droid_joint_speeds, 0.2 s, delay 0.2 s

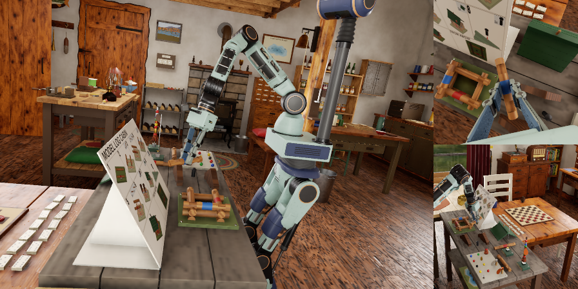R joints 12 44 53 111 -64 34 42, 502 274 134, 26 19 -95, 61 -79 1, 22. Torso joints 411. Base. Camera 562 1354 457, -15 -96 -23, -98 12 14

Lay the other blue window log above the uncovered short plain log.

[-0.92, 0.06, -0.35, -0.20, -0.04, 0.38, 1.59, 1.00, -0.002, 0.000, 0.000, 0.00]
